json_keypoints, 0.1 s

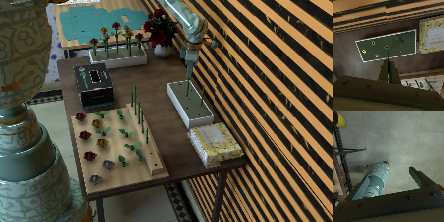R 368 -298 283, 0 0 -100, 0 -100 0, 110. L 308 649 184, -2 -3 -100, 79 -62 0, 6. Base. Camera 1339 -184 1040, -64 45 -62, 55 83 4
{"right": {"points": [367.5, -298.0, 402.9, 367.4, -233.0, 282.9, 367.6, -363.0, 282.9]}, "left": {"points": [310.4, 653.2, 304.1, 318.2, 641.3, 184.3, 297.8, 657.4, 184.2]}, "base": [0.0, 0.0, 0.000]}

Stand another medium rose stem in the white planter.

{"right": {"points": [367.8, -298.1, 402.8, 367.7, -233.1, 282.7, 367.9, -363.1, 282.8]}, "left": {"points": [285.2, 696.4, 300.7, 290.4, 686.4, 180.8, 274.8, 698.8, 180.8]}}
